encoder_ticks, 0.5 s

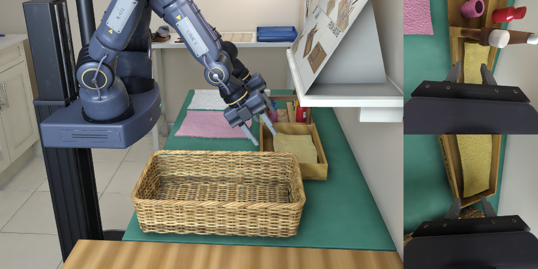R joints -11 36 -24 112 -6 -2 -96, 543 -256 112, 55 1 -84, 84 1 55, 48. L joints -69 72 -50 92 30 19 108, 542 -75 111, 54 0 -84, 84 0 54, 48. Torso joints 564. Base. Camera 536 -1430 611, -13 91 -39, 99 13 -4
1928,2455,1779,3327,1984,2027,960,48,1267,2869,1480,3094,2389,2260,3280,48,564,0,0,2048

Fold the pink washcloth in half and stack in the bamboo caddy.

1813,2409,1692,3363,1988,2167,995,48,1251,2791,1488,3146,2373,2362,3258,48,564,0,0,2048
